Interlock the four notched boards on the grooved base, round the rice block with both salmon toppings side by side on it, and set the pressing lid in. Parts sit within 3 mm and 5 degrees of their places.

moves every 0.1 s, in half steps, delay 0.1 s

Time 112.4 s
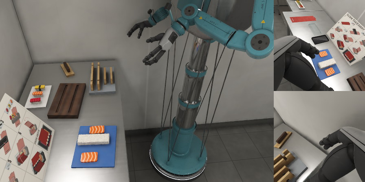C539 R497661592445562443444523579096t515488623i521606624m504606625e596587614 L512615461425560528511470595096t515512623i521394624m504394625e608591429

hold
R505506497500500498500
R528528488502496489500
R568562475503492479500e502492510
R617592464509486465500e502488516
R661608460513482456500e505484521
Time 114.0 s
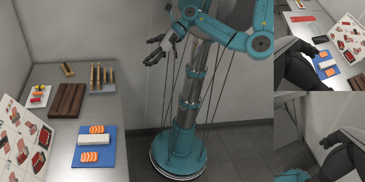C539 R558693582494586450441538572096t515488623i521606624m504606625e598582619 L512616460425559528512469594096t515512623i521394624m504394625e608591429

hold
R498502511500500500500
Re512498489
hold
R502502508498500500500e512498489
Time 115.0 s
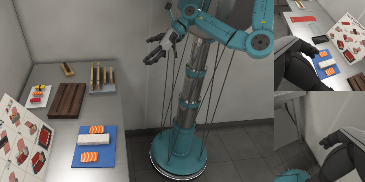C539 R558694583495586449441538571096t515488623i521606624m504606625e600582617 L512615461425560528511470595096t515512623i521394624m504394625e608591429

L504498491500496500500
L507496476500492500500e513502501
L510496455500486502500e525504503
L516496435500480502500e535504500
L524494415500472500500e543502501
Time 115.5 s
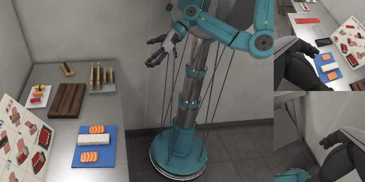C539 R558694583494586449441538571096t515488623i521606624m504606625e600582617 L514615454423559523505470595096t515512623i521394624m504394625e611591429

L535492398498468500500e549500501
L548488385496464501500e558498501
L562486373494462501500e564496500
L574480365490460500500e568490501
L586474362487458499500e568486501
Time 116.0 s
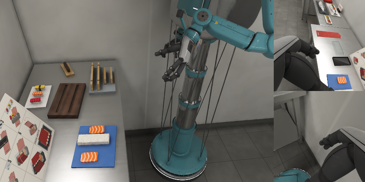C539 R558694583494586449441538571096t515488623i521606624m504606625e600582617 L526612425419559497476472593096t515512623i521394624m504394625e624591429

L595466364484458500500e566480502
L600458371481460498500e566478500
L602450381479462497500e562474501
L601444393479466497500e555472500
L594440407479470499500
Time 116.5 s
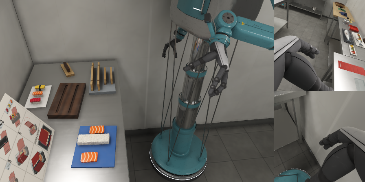C539 R558694583494586449441538571096t515488623i521606624m504606625e600582617 L552601391427557462445486583096t515512623i521394624m504394625e642585429

L585440422479472499500
L573442434479476499500
L559448450483482498500
L544458466487488497500
L530470477489490498500e514484497
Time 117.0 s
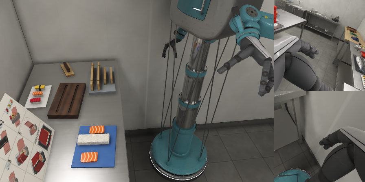C539 R558694583494586449441538571096t515488623i521606624m504606625e600582617 L572586373438550440430500571096t515512623i521394624m504394625e653578429

L517482486
L507492494
hold
hold
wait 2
R500502500 L500502500e497512505
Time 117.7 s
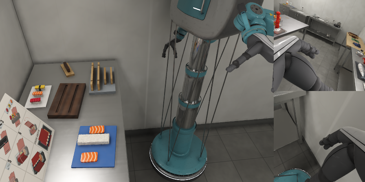C539 R558694583494586449441538571096t515488623i521606624m504606625e600582617 L575583370441548436428503569096t515512623i521394624m504394625e655575429

R500508500e513508485 L500510500e491540523
R500518500e523516472 L500518500e482568539
R502528500e524524470 L500526500e479580542
R502536500e521534473 L500534500e476586540
R502542500e518540471 L500544500e474588541
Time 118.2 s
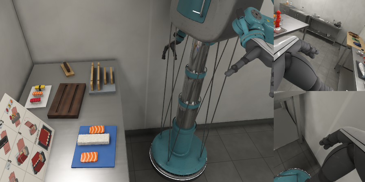C539 R558698583495586449441538571096t515488623i521606624m504606625e604585613 L575588370441549436428503569096t515512623i521394624m504394625e652587435

R500550500e515546468 L500550500e473588545
R500554502e511550467 L500556500e473584545
R500552500e506548474 L500552500e474576539
R500546500e506544482 L500546500e478568530
R500544500e505544487 L500542500e479562523
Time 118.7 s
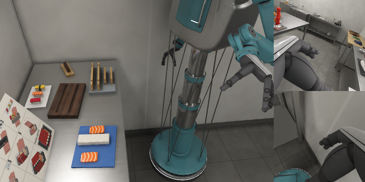C539 R558711583494586449441538571096t515488623i521606624m504606625e607597606 L575601370441548436428503569096t515512623i521394624m504394625e645609446

R500540500e506542490 L500540500e480560519
R500542500e506542488 L500542500e480560519
R500544500e505544487 L500544500e480560521
R500542500e504544489 L500542500e480558519
R500544500e502544491 L500544500e480556519
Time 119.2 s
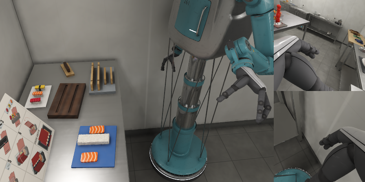C539 R558723583494586449441538571096t515488623i521606624m504606625e609608602 L575612370440548436428503569096t515512623i521394624m504394625e640625451

R500542500e502542491 L500544500e482556518
R500544500e502544489 L500546500e480556519
R500542500e502544491 L500542500e479554517
R500542500e503542493 L500540500e479554515
R500542500e502542491 L500542500e479554515
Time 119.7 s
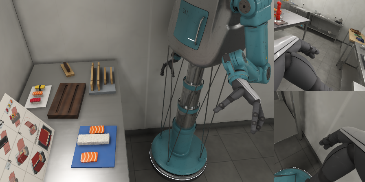C539 R558734583494586449441538571096t515488623i521606624m504606625e609620600 L575623370441548436428503569096t515512623i521394624m504394625e635639456

R500544500e502544489 L498546500e477554517
R500546498e500544490 L500546500e478554519
R500544500e500544492 L500544500e477552517
R500544500e501542494 L500542500e477552515
R500544500e500544492 L500544500e475552518
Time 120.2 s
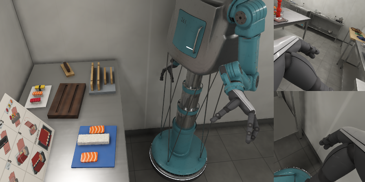C539 R558745583494586449441538571096t515488623i521606624m504606625e610631598 L575635370441548436428503569096t515512623i521394624m504394625e629653460

R500544500e500544490 L500546500e473552518
R500542500e500542492 L500544500e473550516
R500544500e500542492 L500542500e471550519
R500544500e500542492 L500542500e467550520
R500540500e502540491 L500540500e463550518
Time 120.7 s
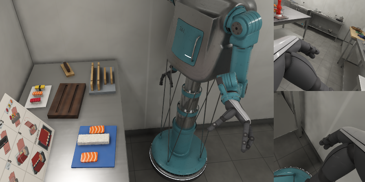C539 R558757583494586449441538571096t515488623i521606624m504606625e610642596 L575646370441548436428503569096t515512623i521394624m504394625e622666465

R500534500e505536493 L500534500e462548515
R500526500e505528495 L500526500e462540513
R500516500e503518493 L500518500e462526515
R500508500e501508494 Le467510516
Re499504494
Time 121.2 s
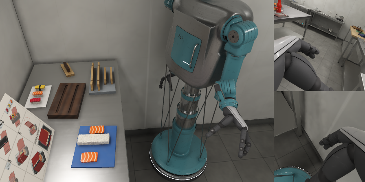C539 R558763583495586449441538571096t515488623i521606624m504606625e611650594 L575653370441548436428503569096t515512623i521394624m504394625e613677468

hold
hold
hold
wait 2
Re498500511
hold
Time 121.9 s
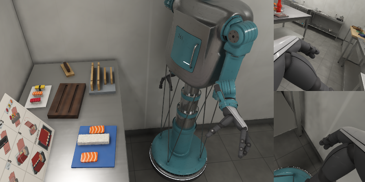C539 R558764583494586449441538571096t515488623i521606624m504606625e611651593 L575653370441548436428503569096t515512623i521394624m504394625e610677470

Re496500519
hold
Re496500517
hold
hold
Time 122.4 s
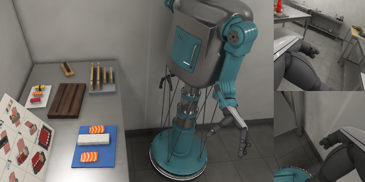C539 R558764583494586449441538571096t515488623i521606624m504606625e610650597 L575653370441548436428503569096t515512623i521394624m504394625e610678470

hold
hold
B500500496
B502500488
B504500479
B506500471
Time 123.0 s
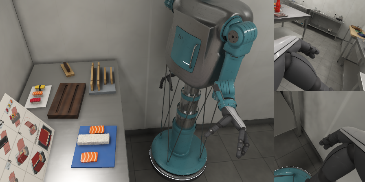C539 R558764583494586449442538572096t515488623i521606624m504606625e610650597 L573653370440548437429503570096t515512623i521394624m504394625e609678469

B507500464
B508499457
B510499449
B511500442
B512500437
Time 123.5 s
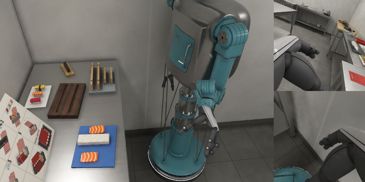C539 R563764586486586451453538580096t515488623i521606624m504606625e616650592 L546653373431548446440503580096t515512623i521394624m504394625e596678465

R500500500 B513500432
B514499427
B514499424
B515499421
B515499419
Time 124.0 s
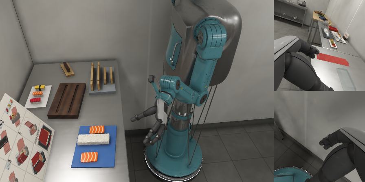C539 R571764589474586456476538589096t515488623i521606624m504606625e625650580 L499653387419548466463503593096t515512623i521394624m504394625e572678463

B516499418
B516499418
B515499419
B515499420
B515500423
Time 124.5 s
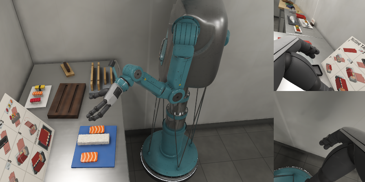C539 R582764588462586466505538592096t515488623i521606624m504606625e630650564 L451653419413548492493503600096t515512623i521394624m504394625e544678469

B514500426
B513499430
B512499435
B511500440
B510500446
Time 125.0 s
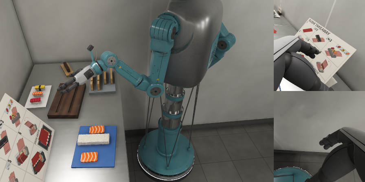C539 R591764586454586478530538587096t515488623i521606624m504606625e631650549 L419653458414548516520503598096t515512623i521394624m504394625e522678481

B509500454
B508500461
B506500468
B504500476
B503500485
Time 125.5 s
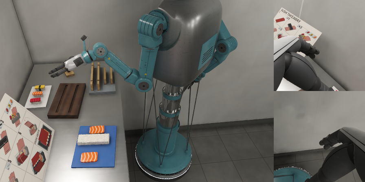C539 R596764583451586486544538581096t515488623i521606624m504606625e629650540 L405653486418548531537503593096t515512623i521394624m504394625e511678491

hold
hold
hold
hold
hold
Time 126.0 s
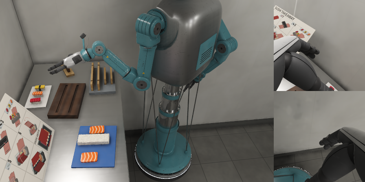C539 R597764582450586487546538580096t515488623i521606624m504606625e629650539 L404653491419548533539503592096t515512623i521394624m504394625e509678493

hold
L507514484501498496500t500496501i500504501m500504500e507500476
L515530466500494490500t500490501i500510501m500510500e515498447
L525550447500492482500t500489501i500513501m500512500e522494417
L534564439499492476500t500487500i500512500m500512500e530486395
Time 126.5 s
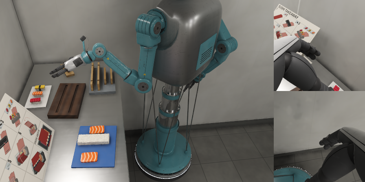C539 R597764582450586487546538580096t515488623i521606624m504606625e629650539 L406657486420552531537501593088t515505624i521402626m504401625e511677488

L545570428498490472500t500489500i500510500m500512500e536472375
L552570421497486470500i500504500m500503500e539458372
L558566413497484470500t500498500m500501500e542454394
L562560412497484470500t500496500i500502500m500501500e546462432
L568552411497484468500t500486499i500509499m500506499e550470458
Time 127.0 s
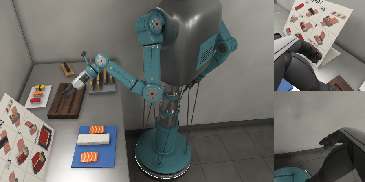C539 R597764582450586487546538580096t515488623i521606624m504606625e629650539 L419676466433571522525494597066t515493624i521413626m504411625e521670459

L572544410497482468500t500499500i500501500m500502500e548460448
L576534409495482470500m500501500e545454447
L578526407493482471500e545460461
L580516408492480471500i500499500e544466476
L580506410492478471500e540466479
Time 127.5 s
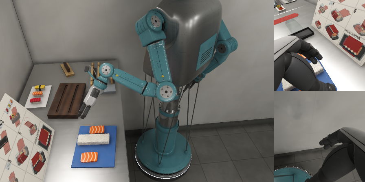C539 R597764582450586487546538580096t515488623i521606624m504606625e629650539 L440686442452587510508493599061t515491624i521414626m504414625e534660448

L576496417492480475500t500501500e534468480
L568492427493482477500e529472483
L553490445492486481500e519478485
L536488461493490487500e512482489
L518494480
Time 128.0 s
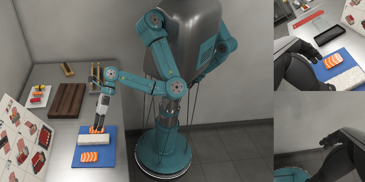C539 R597764582450586487546538580096t515488623i521606624m504606625e629650539 L458685424469595498492499600062t515492624i521415626m504414625e543652443

L506498492500498498500
hold
hold
hold
L488516503500502500500
L474536504500504500500
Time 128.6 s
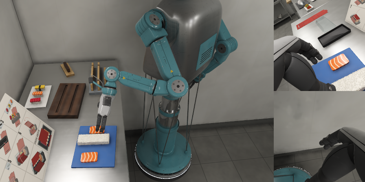C539 R597764582450586487546538580096t515488623i521606624m504606625e629650539 L460684422471596497490500600062t515492624i521415626m504414625e544651443

L461556507500504500500
L457566510500506500500e466520505
L469562509e477516505
L484548503498504500500
L494528501
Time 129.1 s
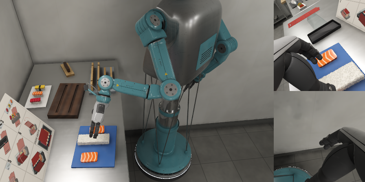C539 R597764582451586487546538580096t515488623i521606624m504606625e629650539 L451698424471596498494500600062t515492624i521415626m504414625e537655444

L500510500500500500500
hold
L500500500
hold
L500506500t500499500
L502518500t500495500i500503500m500502500
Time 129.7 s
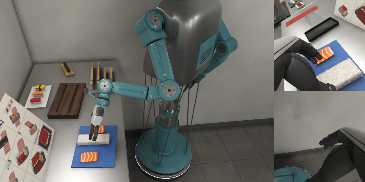C539 R597764582450586487546538580096t515488623i521606624m504606625e629650539 L451701424471596498495500600062t515492624i521415626m504414625e537656445

L502532500t500498500i500502500
L502542500t500498500m500501500
L500542500t500501500i500501500m500501500e498502502
L500536502m500501500e495490487
L500526500e494486483
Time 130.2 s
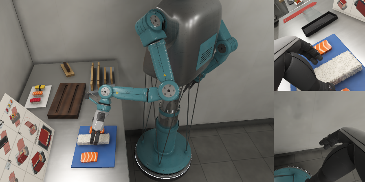C539 R597764582450586487546538580096t515488623i521606624m504606625e629650539 L451710424471596498495500600057t515489624i521417626m504416625e537658447

L500518498
L500510500t500495500i500505500m500505500
Lt500489500i500511500m500511500
Lt500488500i500512500m500512500
Lt500499500i500501500m500499500
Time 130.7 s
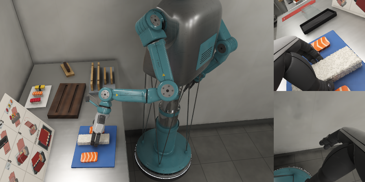C539 R597764582450586487546538580096t515488623i521606624m504606625e629650539 L451713424471596498495500600046t515484625i521423626m504423625e536656445

Lt500495499i500501499m500498499
Lt500493499i500502499
L500488500m500501499
L500466500t501492499i500507499m500504500
L498446500500502500500
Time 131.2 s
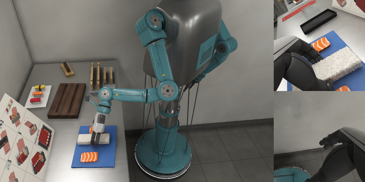C539 R597764582451586487546538580096t515488623i521606624m504606625e629650539 L451712424471596498494500600046t515483624i521423625m504422625e536656445

L497434505500504500500e501480479
L488440519500512500500e497480476
L474460541500526500500e489484480
L459480563500540500500e482490482
L446490580500552500500e471490482
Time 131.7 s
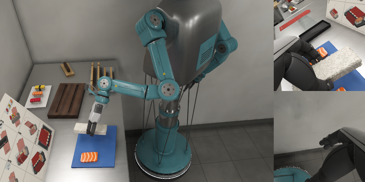C539 R597764582450586487546538580096t515488623i521606624m504606625e629650539 L447699430471596502508500600044t515483624i521424625m504423625e536652440

L440496591502558500500e463490480
L439498596502560500500e454488479
L439498596500560500500e446490479
L437498596500560502500e438488479
L437500594502560502500e430486481
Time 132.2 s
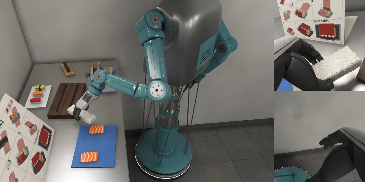C539 R597764582450586487546538580096t515488623i521606624m504606625e629650539 L432698454476596516556500583044t515483624i521424625m504423625e525650435

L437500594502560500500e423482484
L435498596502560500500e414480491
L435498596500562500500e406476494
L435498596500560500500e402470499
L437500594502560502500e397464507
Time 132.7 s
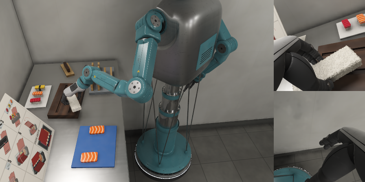C539 R597764582450586487546538580096t515488623i521606624m504606625e629650539 L415699479488596526591500542044t515483624i521424625m504423625e504645431

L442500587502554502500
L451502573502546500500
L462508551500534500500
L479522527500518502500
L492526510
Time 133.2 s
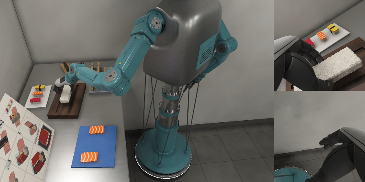C539 R597764582451586487546538580096t515488623i521606624m504606625e629650539 L403700497499596529600500502040t516480624i521427625m504424625e481637434

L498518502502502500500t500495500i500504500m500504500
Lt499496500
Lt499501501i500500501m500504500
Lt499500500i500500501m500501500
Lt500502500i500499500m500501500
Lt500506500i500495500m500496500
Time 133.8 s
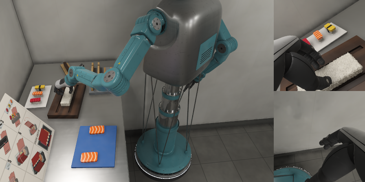C539 R597764582450586487546538580096t515488623i521606624m504606625e629650539 L402703498500596530600500501030t515475624i521431625m504429625e479638436

L502496502500498500500t500508500i500493500m500494500
L505494503t500504500i500496500m500497500
L504494501t500507500i500493500m500494500
Lt500511500i500489500m500490500
hold
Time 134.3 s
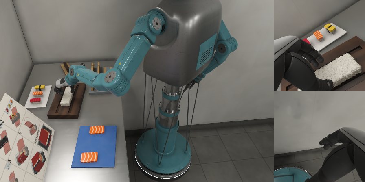C539 R597764582450586487546538580096t515488623i521606624m504606625e629650539 L403702498500596529600500502046t515483624i521422625m504422625e480639436

hold
hold
hold
hold
L500504500
L500516500
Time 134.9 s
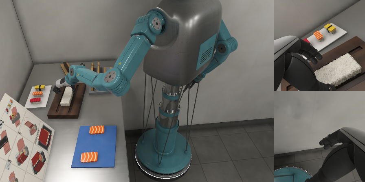C539 R597764582450586487546538580096t515488623i521606624m504606625e629650539 L403702498500596529600500502062t515492624i521414625m504415625e480638436

L500526500
L500528500
L500524500
L500516500
L500512500
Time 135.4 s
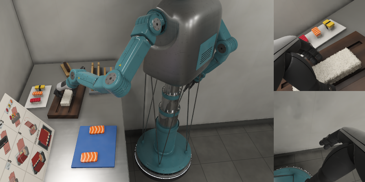C539 R597764582450586487546538580096t515488623i521606624m504606625e629650539 L403708498500596530600500502062t515492624i521414625m504415625e481642438

hold
hold
Lt500498500i500501500m500501500
Lt500492500i500507500m500507500
Lt500487500i500512500m500512500
Lt500488500i500512500m500512500
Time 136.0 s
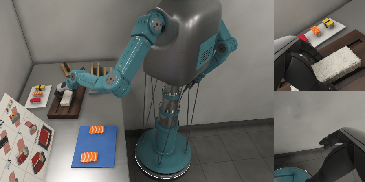C539 R597764582450586487546538580096t515488623i521606624m504606625e629650539 L403709498500596530600500502058t515489624i521416625m504417625e481642438

Lt500499500i500501500m500499500
Lt500496499i500501499m500499499
Lt500493499i500502499m500500499
L500498500
L500494500t501493500i500505500m500503500
L498494500m500504500
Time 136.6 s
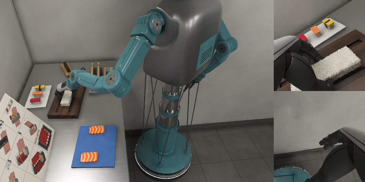C539 R597764582450586487546538580096t515488623i521606624m504606625e629650539 L403709498500596529600500502046t515483624i521422625m504422625e481642438

L496496499i499506500
L496500499t501492499m500504499
L498504500
hold
hold
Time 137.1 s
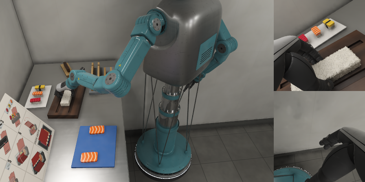C539 R597764582451586487546538580096t515488623i521606624m504606625e629650539 L402709498500596529600500502044t515483625i521424626m504424625e480642438

Lt500493499m500502500
Lt500497500i500502500m500501500
Lt500501500i500499500m500499500
Lt500501500i500499500
Lt500502500i500498500m500498500
Lt500502500i500498500m500498500
Lt500504500i500496500m500496500
Lt500505500i500495500m500496500
hold
Lt500502500m500498500
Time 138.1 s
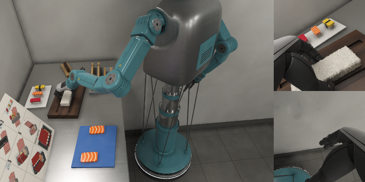C539 R597764582450586487546538580096t515488623i521606624m504606625e629650539 L403709498500596529600500502055t515488625i521418626m504419625e481642438

hold
L500488500
L500472500
L500454500
L500442500
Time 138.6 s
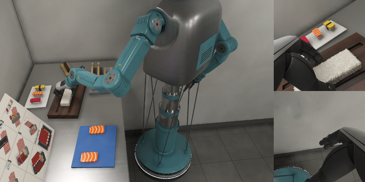C539 R597764582450586487546538580096t515488623i521606624m504606625e629650539 L402705498499596530600500502058t515490625i521416626m504417625e480641437

L500444500
L500454500
L500472500e494478491
hold
hold
